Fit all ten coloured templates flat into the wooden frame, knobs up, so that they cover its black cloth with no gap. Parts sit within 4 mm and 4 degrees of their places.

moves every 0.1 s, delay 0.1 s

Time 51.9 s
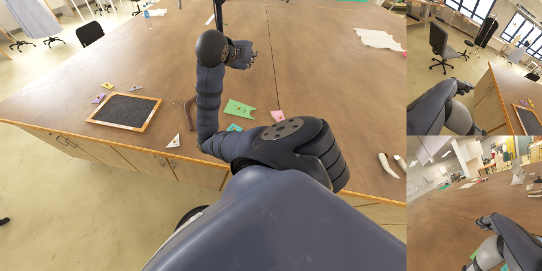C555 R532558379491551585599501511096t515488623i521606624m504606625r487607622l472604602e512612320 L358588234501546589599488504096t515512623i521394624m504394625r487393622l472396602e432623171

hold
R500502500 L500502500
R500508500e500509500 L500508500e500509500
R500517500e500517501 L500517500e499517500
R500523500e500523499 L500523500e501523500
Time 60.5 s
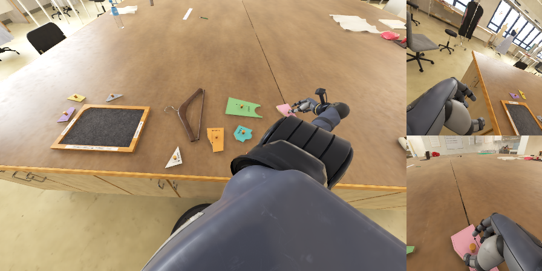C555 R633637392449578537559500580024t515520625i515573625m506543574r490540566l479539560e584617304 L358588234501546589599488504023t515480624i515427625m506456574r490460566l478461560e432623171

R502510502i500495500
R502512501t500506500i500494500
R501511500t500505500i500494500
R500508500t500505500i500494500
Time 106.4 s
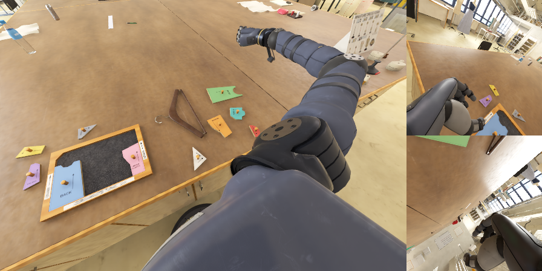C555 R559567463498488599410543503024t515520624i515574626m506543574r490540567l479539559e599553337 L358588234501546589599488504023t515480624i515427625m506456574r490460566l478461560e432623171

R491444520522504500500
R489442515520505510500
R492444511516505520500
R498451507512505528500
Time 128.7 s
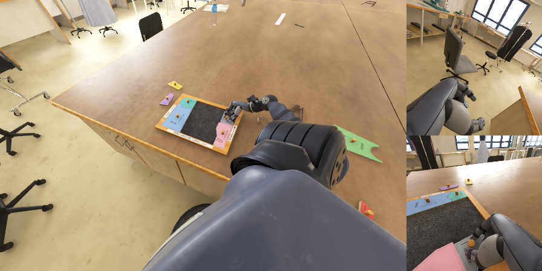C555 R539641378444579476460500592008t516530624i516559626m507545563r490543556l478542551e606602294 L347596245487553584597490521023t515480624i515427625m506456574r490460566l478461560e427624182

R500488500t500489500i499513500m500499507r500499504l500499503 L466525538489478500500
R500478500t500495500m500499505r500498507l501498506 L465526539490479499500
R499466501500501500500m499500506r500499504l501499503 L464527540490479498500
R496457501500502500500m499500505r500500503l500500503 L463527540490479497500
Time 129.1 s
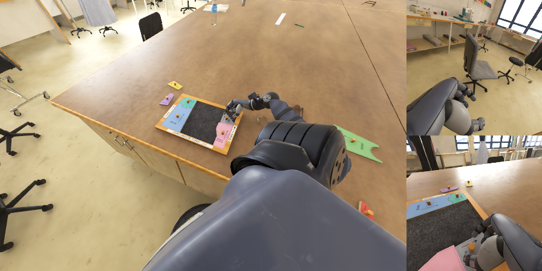C555 R539636378444579476460500592024t515519624i515572625m507544569r490542560l478540555e607601294 L333606258467564569588493548023t515480624i515427625m506456574r490460566l478461560e422623197

R491460502500507500500r500500502l500500502e509485505 L465525539490479497500
R487468502500511500500m500500502 L467524537490479496500e477468550
R487477502500511500500m500500501r500500502 L471523532492483496500e474464538
R489484503500508500500r500499501l500500501 L474522525495488498500e479466531
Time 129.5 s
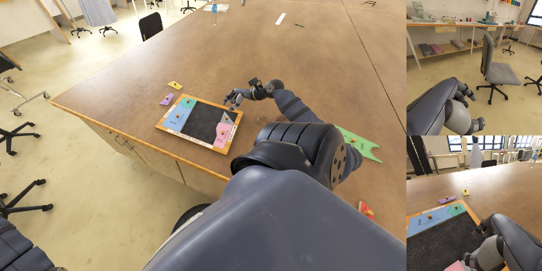C555 R535619379441579483471500596024t515520624i515573626m506543573r490541564l478540558e611594296 L316618276453576544567499574023t515480624i515427625m506456574r490460566l478461560e411609225

R493492502500504500500m500500501r500499501 L482521516498493499500e489478522
Rr500499501l501499501 L491517509
L497510503
R500499499
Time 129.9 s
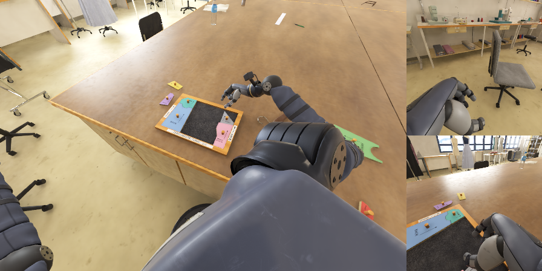C555 R533616380441579486477500597023t515520624i515573626m506543574r490540566l479539560e611594297 L309627282451578538560500580023t515480624i515427625m506456574r490460566l478461560e408603231

L500501499
hold
hold
hold
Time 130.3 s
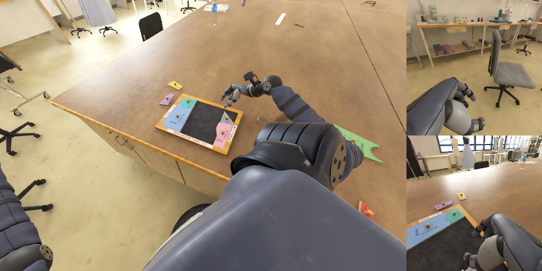C555 R533616380441579486476500597023t515520624i515573626m506543574r490540566l479539560e611594297 L309627282451578538560500580023t515480624i515427625m506456574r490460566l478461560e408603231

R500500500
L500500499
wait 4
B500500496
B500500491
B500500485
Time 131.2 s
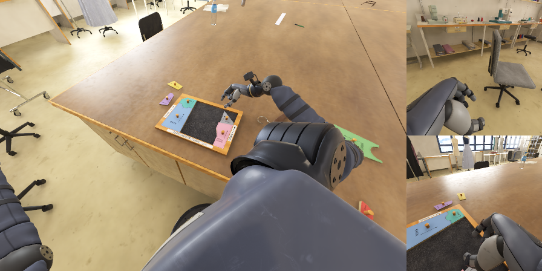C555 R533616380441579486476500597023t515520624i515573626m506543574r490540566l479539560e611594297 L309627282451578538560500580023t515480624i515427625m506456574r490460566l478461560e408603231

B500500481
B500500476
R501500500 L500500501 B500500471
B500500466
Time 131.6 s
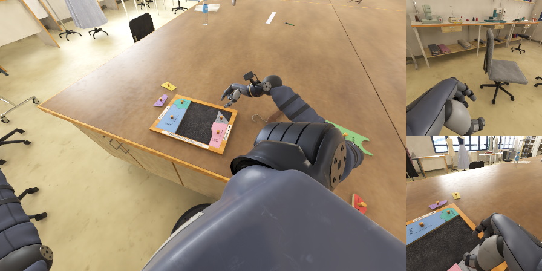C555 R533616380441579486476500597023t515520624i515573626m506543574r490540566l479539560e611594298 L309627282451578538560500580023t515480624i515427625m506456574r490460566l478461560e408603231

L501499501 B500500462
B500500458
B500500453
R501500499 B500500449
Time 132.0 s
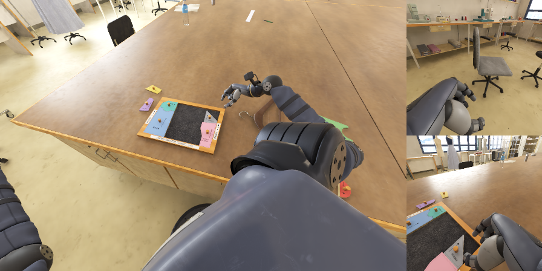C555 R533616380441579486476500597023t515520624i515573626m506543574r490540566l479539560e611594297 L309627282451578538560500580023t515480624i515427625m506456574r490460566l478461560e408603231

L500500501 B500500445
B500500441
B500500437
B500500434
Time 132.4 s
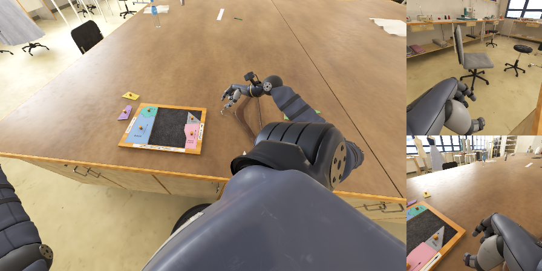C555 R533616380441579486476500597023t515520624i515573626m506543574r490540566l479539560e611594297 L309627282451578538560500580023t515480624i515427625m506456574r490460566l478461560e408603231

B500500431
R501500500500501500500 L501500500 B500500428
B500500426
L500500500500501500500 B500500423
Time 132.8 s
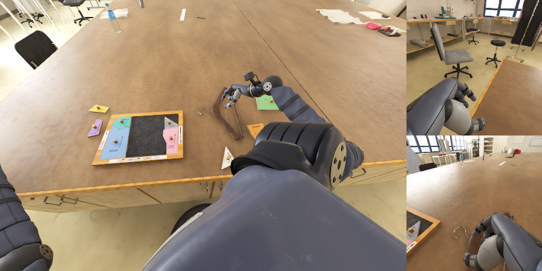C555 R533616380441579486477500597023t515520624i515573626m506543574r490540566l479539560e611594297 L309627282451578538560500580023t515480624i515427625m506456574r490460566l478461560e408603231

L500500500 B500500421
B500500419
B500500417
L500499500 B500500415
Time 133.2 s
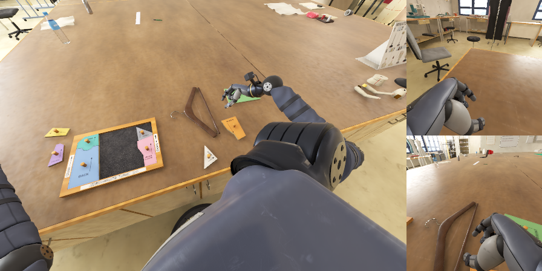C555 R533616380441579486477500597023t515520624i515573626m506543574r490540566l479539560e611594297 L309627283451578538561500579023t515480624i515427625m506456574r490460566l478461560e408603231

B500500414
B500500413
B500500413
B500500413
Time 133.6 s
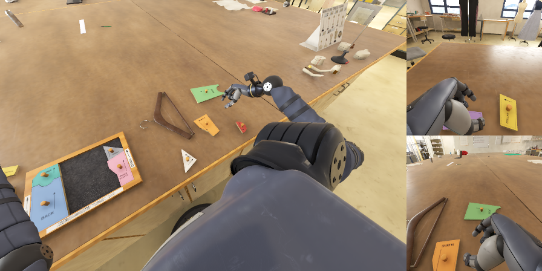C555 R533616380441579486477500597023t515520624i515573626m506543574r490540566l479539560e613594294 L309627283451578538561500579023t515480624i515427625m506456574r490460566l478461560e409603234

B500500412
B500500412
B500500413
B500500415
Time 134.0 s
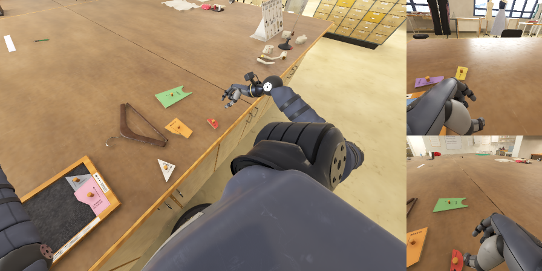C555 R533616380441579486477500597023t515520624i515573626m506543574r490540566l479539560e613594294 L309627283451578538561500579023t515480624i515427625m506456574r490460566l478461560e409603234

B500500416
B500500417
B500500418
B500500420
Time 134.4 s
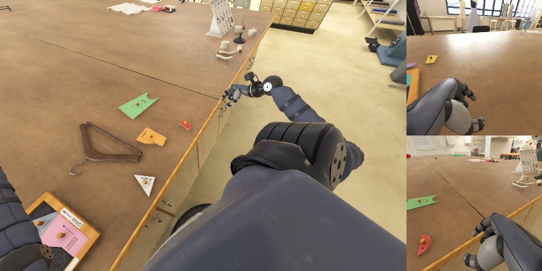C555 R533616380441579486477500597023t515520624i515573626m506543574r490540566l479539560e613594294 L309627283451578538561500579023t515480624i515427625m506456574r490460566l478461560e409603234

B500500423
B500500426
B500500429
B500500432
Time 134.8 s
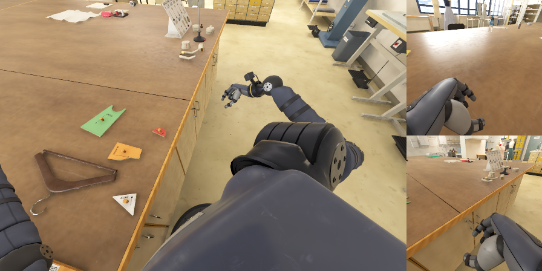C555 R533616380441579486477500597023t515520624i515573626m506543574r490540566l479539560e611594297 L309627283451578538561500579023t515480624i515427625m506456574r490460566l478461560e408603231

L500500499 B500500435
B500500438
R499499500 B500500442
B500500446
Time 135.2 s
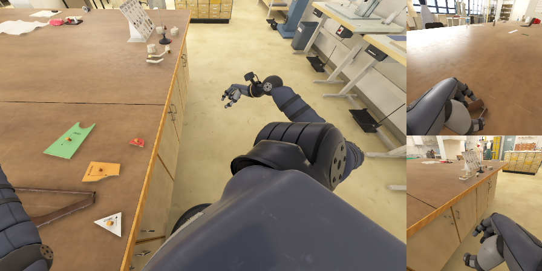C555 R533616380441579486477500597023t515520624i515573626m506543574r490540566l479539560e612594295 L309627282451578538561500579023t515480624i515427625m506456574r490460566l478461560e408603233

B500500450
B500500454
L500500499 B500500458
B500500463
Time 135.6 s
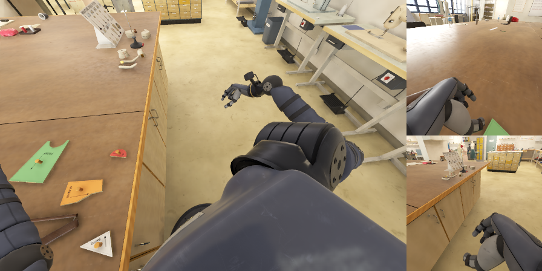C555 R533616380441579486477500597023t515520624i515573626m506543574r490540566l479539560e612594296 L309627282451578538561500579023t515480624i515427625m506456574r490460566l478461560e408603232

B500500468
R499500500 L499500499 B500500472
B500500477
B500500482
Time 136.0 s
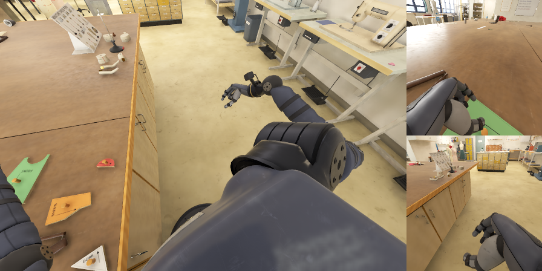C555 R533616380441579486477500597023t515520624i515573626m506543574r490540566l479539560e611594296 L309627282451578538561500579023t515480624i515427625m506456574r490460566l478461560e408603231

R499500500500499500500 L500499498500499500500 B500500487
B500500492
hold
hold
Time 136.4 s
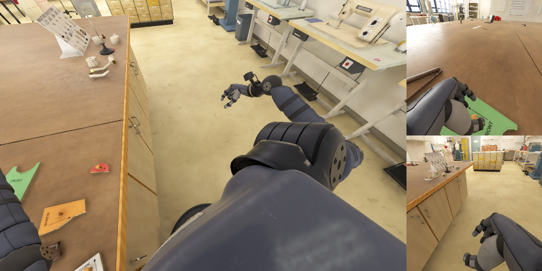C555 R533616380441579486476500597023t515520624i515573626m506543574r490540566l479539560e610594297 L309627282450578538560500580023t515480624i515427625m506456574r490460566l478461560e408603231

hold
L499513497
L499525495
L499526495
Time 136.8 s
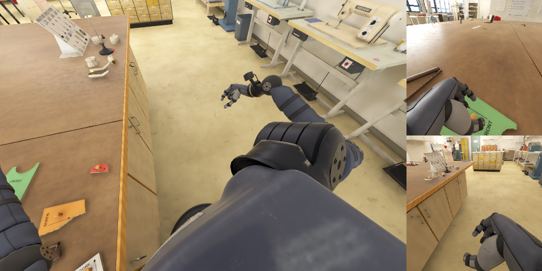C555 R533616380441579486476500597023t515520624i515573626m506543574r490540566l479539560e611594298 L309629281451578538560500580023t515480624i515427625m506456574r490460566l478461560e408603230

L499518497
L499509498
hold
L500500500
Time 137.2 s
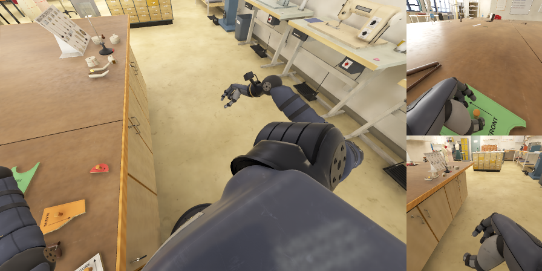C555 R533616380441579486476500597023t515520624i515573626m506543574r490540566l479539560e611594298 L309637280451578538560500580023t515480624i515427625m506456574r490460566l478461560e409605229

hold
L500500500
R501500500
L501500501
hold
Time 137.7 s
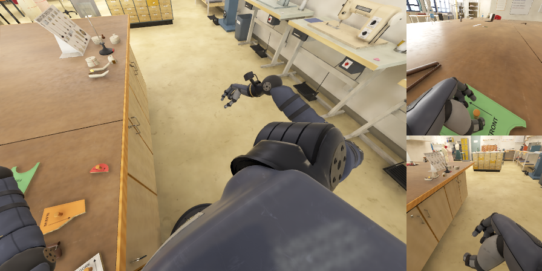C555 R533616380441579486476500597023t515520624i515573626m506543574r490540566l479539560e611594297 L309637280451578538560500580023t515480624i515427625m506456574r490460566l478461560e409605229

L500499501
hold
L500500500
hold
L500504499t500494500i500504500
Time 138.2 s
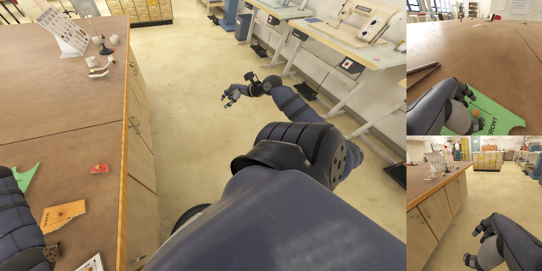C555 R533616380441579486476500597023t515520624i515573626m506543574r490540566l479539560e611594297 L309637280451578538560500580023t515480624i515427625m506456574r490460566l478461560e409605230

L500510499
L500514499t500494500i500505500
L501513499t500495500i500505500
L501510499t500496500i500505500
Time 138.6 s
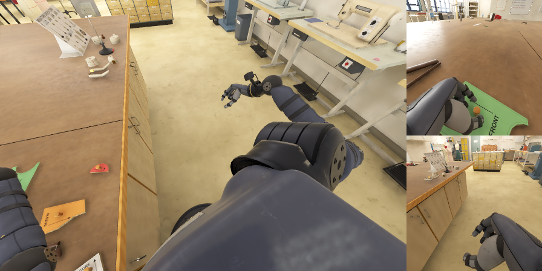C555 R533616380441579486476500597023t515520624i515573626m506543574r490540566l479539560e611594297 L309641280451578538560500580015t515473625i515431625m506456574r490460566l478461560e410605229

L500506500t500496500i500505500
L500503500t500496500i500505500
Lt500495500i500505500
Lt499495500i500505500
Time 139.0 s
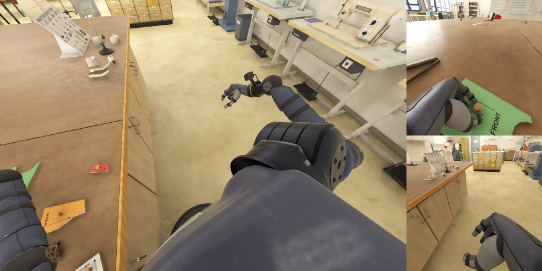C555 R533616380441579486476500597023t515520624i515573626m506543574r490540566l479539560e611594297 L309644280450578538560500580008t515469625i516436626m506456574r490460566l478461560e410605229

Lt499495500i500505500
Lt499500500i500505500
R499500500 L499501499t500495498i501504498
L499496499t500491497i501508497m500500498r500500498l501500498
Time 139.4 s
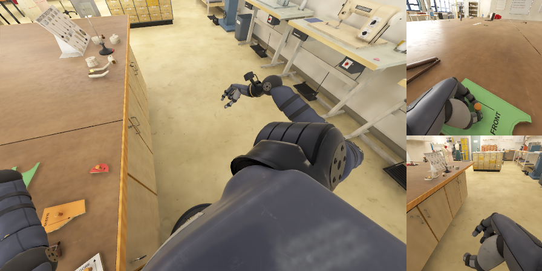C555 R533616380441579486476500597023t515520624i515573626m506543574r490540566l479539560e610594297 L309643280450578538560500580003t515467625i515441626m506456574r490460566l478461560e410605229

L500487500t501485495i502510496m500500497r500500497
L505475501500501500500t501489497i501509497m500500497r500500497l501500497
L514465500500504500500t501493498i501506498m500500497r500500497
L522467499500511500500t501492498i501507498m500500497r500500497l500500498
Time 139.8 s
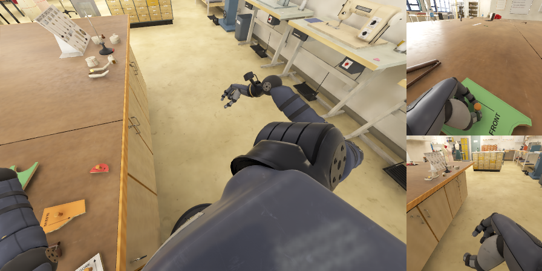C555 R533616380441579486476500597023t515520624i515573626m506543574r490540566l479539560e611594297 L310638280451578538561500579002t515465624i516441625m506456571r490460564l479461557e410606229

R501499499 L528478498500520500500t501491497i501508497m500500497r500500497l500500498e511524468
L529489497500526500500t502490497i502510497m500500497r500500497l500500498e510523460
L525495497500528500500t502489497m500500497r500500497l501499498e507517459
L523498498500528500500t502488496i502511496m500500497l500499498e504512460
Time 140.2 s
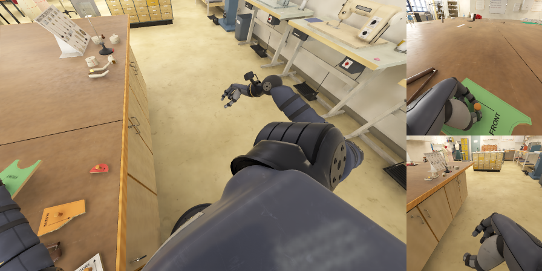C555 R533616380441579486476500597023t515520624i515573626m506543574r490540566l479539560e611594297 L321628279462579549579500561002t515465624i516441625m506456568r490460560l479461555e415615217

L525499499500528500500m500500497r500499498l500499498
L527498499500529500500m500500497
L529498499500529500500
L530498499501529500500t502489497m500499499r499499499l500499499
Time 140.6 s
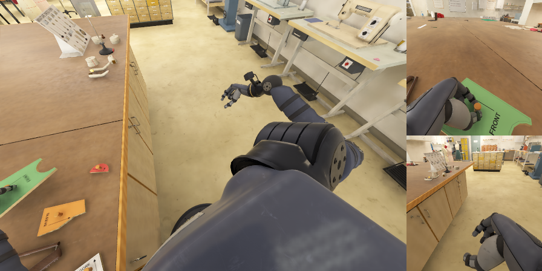C555 R533616380441579486476500597023t515520624i515573626m506543574r490540566l479539560e611594297 L334627279488579560598500519001t515465624i516441625m506456564r490459557l479459552e416619197

L530499499501528499500
L529499499500528499500
L529498500500529499500r500499499
L529498500501529499500
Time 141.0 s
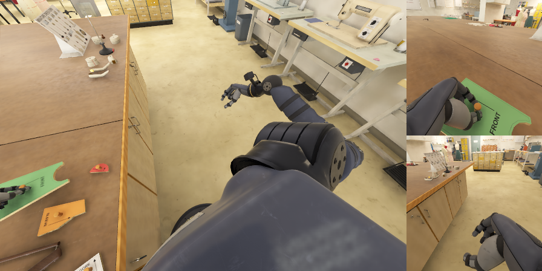C555 R533616380441579486476500597023t515520624i515573626m506543574r490540566l479539560e611594297 L348627279514579560597500478002t515465624i516441625m506455563r490458557l478458551e413615184

L529498500501528500500
L528500501500528500500
L524500502500528499500
L522498502500528499500
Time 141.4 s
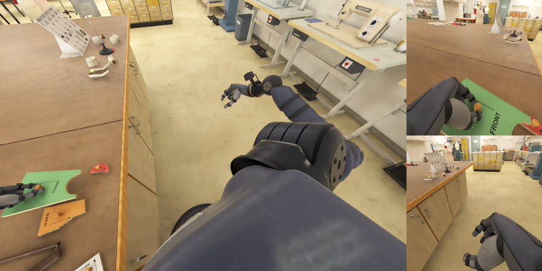C555 R533616380441579486476500597023t515520624i515573626m506543574r490540566l479539560e611594298 L362627280537579549580500440002t515465624i516441625m506455563r490458556l478458551e409611179

L524498502500528499500
L527498501500526499500
L528498501501522499500
L525498501501515500500
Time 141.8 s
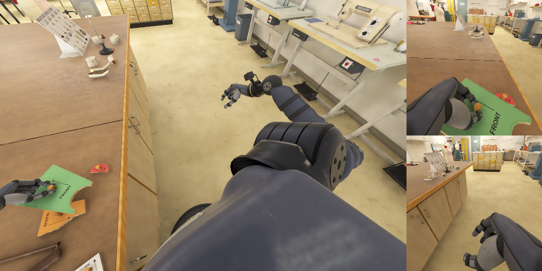C555 R533616380441579486476500597023t515520624i515573626m506543574r490540566l479539560e611594297 L374626280553579531550500414002t515465624i516441625m506455563r490458556l478458551e405608182

L520499501500508500500
L513499500
R500500500 L506500500
hold
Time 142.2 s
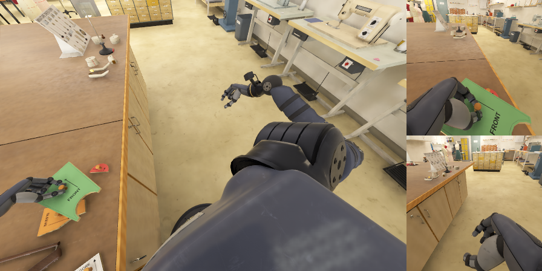C555 R533616380441579486476500597023t515520624i515573626m506543574r490540566l479539560e611594297 L381626280556579525541500409002t515465624i516441625m506455563r490458556l478458551e406609181

hold
L499499499 B500500498
B500500491
B500500478
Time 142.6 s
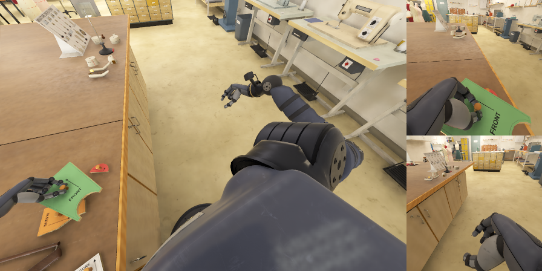C555 R533616380441579486476500597023t515520624i515573626m506543574r490540566l479539560e611594297 L381626279557578525541500409002t515465624i516441625m506455563r490458556l478458551e406609182

L501500501500501500500 B500500463
L501499502 B500500449
R502500500 L501499502 B500500438
B500500432
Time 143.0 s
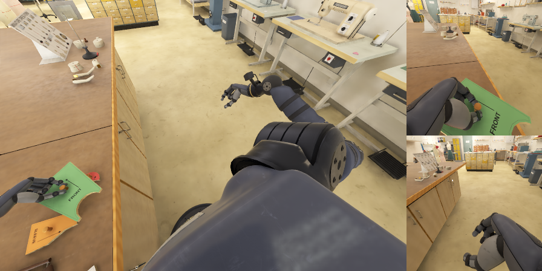C555 R533616380441579486476500597023t515520624i515573626m506543574r490540566l479539560e613594295 L381626280557578525540500408002t515465624i516441625m506455563r490458556l478458551e405609185

B500500429
B500500429
B500500433
B500500441
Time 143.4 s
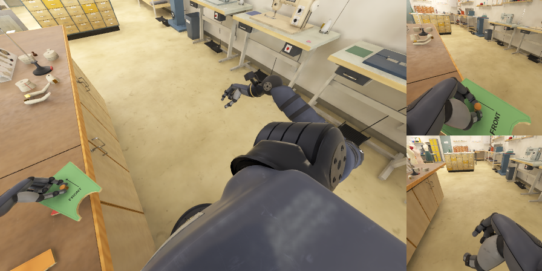C555 R533616380441579486476500597023t515520624i515573626m506543574r490540566l479539560e612594295 L381626280557578525540500408002t515465624i516441625m506455563r490458556l478458551e405609184

B500500452
B500500465
R499500500 B500500480
L499500498t503489496r500499500 B498500494
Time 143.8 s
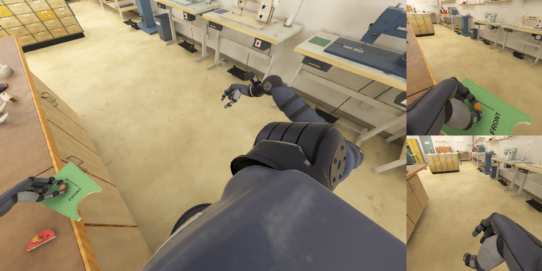C555 R533616380441579486476500597023t515520624i515573626m506543574r490540566l479539560e610594297 L381626280557578525540500408002t515465624i516441625m506455563r490458556l478458551e406609182

R498500500 B490500500
R499499499 L500499498 B479500502
B467500501
B457500501
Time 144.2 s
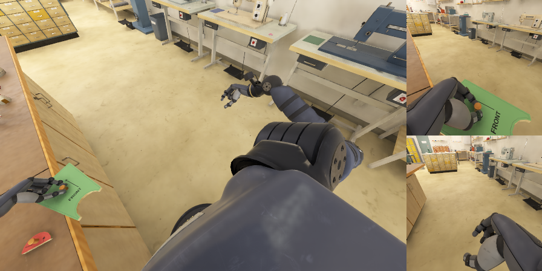C555 R533616380441579486476500597023t515520624i515573626m506543574r490540566l479539560e612594297 L382626279557578525540500408002t517465624i516441625m506455563r490457556l478458551e407608181

B448500500
B442500500
B437500501
B434500501
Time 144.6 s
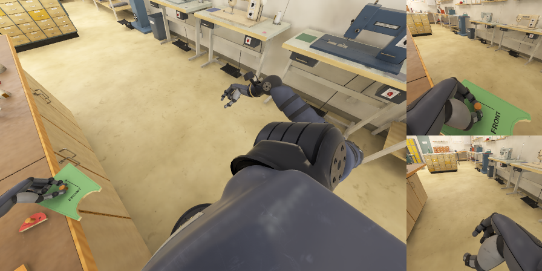C555 R533616380441579486476500597023t515520624i515573626m506543574r490540566l479539560e613594295 L381626279557578525540500408002t517465624i516441625m506455563r490457556l478458551e409609179

B434500501
B437500500
B442500500
B448500500
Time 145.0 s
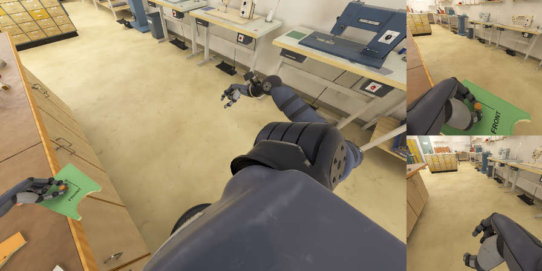C555 R533616380441579486476500597023t515520624i515573626m506543574r490540566l479539560e612594296 L381625280557578525540500408002t517465624i516441625m506455563r490457556l478458551e408609180

B456500500
B467500500
B478500500
B490500501
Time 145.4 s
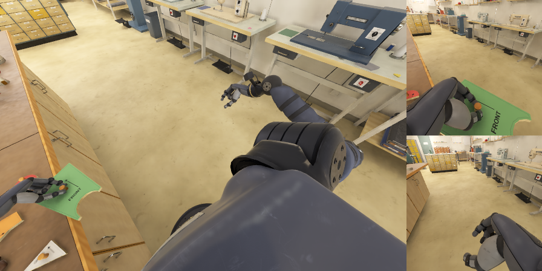C555 R532615381440579486476499597023t515520624i515573626m506543574r490540566l479539560e610594298 L381625280556579525540500408002t517465624i516441625m506455563r490457556l478458551e406609182

B498500504
B501500510
Lt500489497 B500500519
B500500528
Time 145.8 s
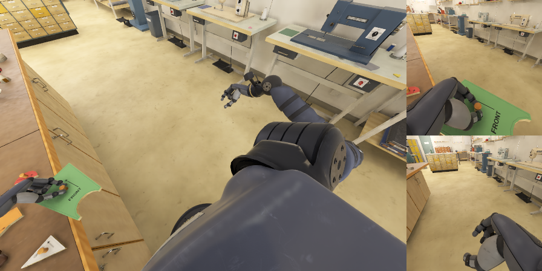C555 R533616380441579486476500597023t515520624i515573626m506543574r490540566l479539560e611594297 L381626279557578525540500408002t517465624i516441625m506455563r490457556l478458551e406609181

R500499499 L500499498 B500500536
B500500544
R498500501 L499500500500499500500 B500500551
B500500557
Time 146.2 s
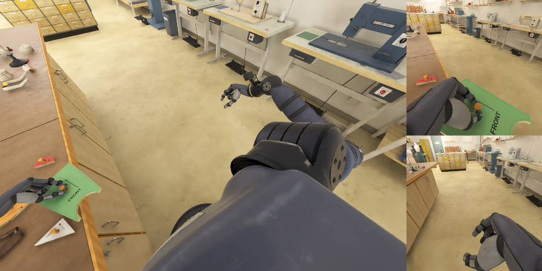C555 R533616380441579486476500597023t515520624i515573626m506543574r490540566l479539560e609594300 L381626279557578525540500409002t516465624i516441625m506455563r490457556l478458551e407609179

L500499498 B500500563
R500500499 B500500569
B500500573
B500500577
